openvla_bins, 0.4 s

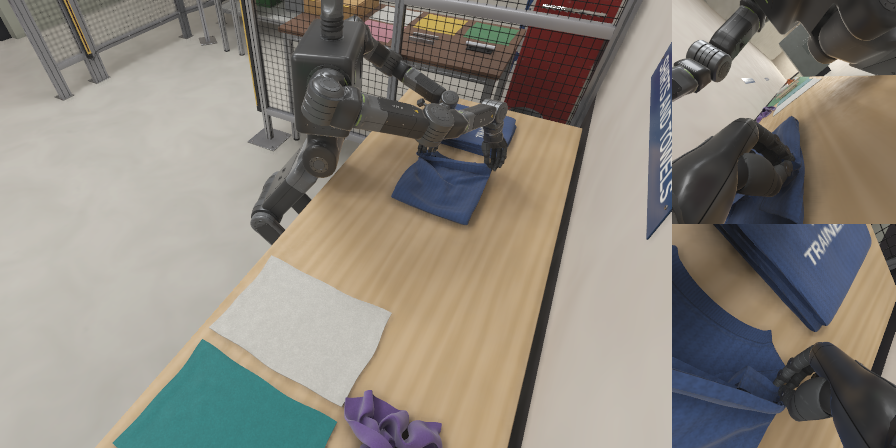R 547 -204 1468, -5 97 25, 53 -19 83, 0, tips 13 52 119, 23 57 126, 4 58 127, -12 50 121, -27 53 109. L 332 -283 1548, -26 92 28, 41 -16 90, 0, tips 17 -50 120, 22 -60 127, 4 -53 125, -13 -48 122, -28 -51 109. Base. Camera 1761, 0 -69 -72

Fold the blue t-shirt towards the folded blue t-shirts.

129 127 130 145 129 120 108 125 81 143 129 159 136 128 152 132 128 145 128 128 143 128 130 127 130 145 135 121 105 124 175 144 129 96 136 127 103 133 128 114 128 128 112 127 128 128 128
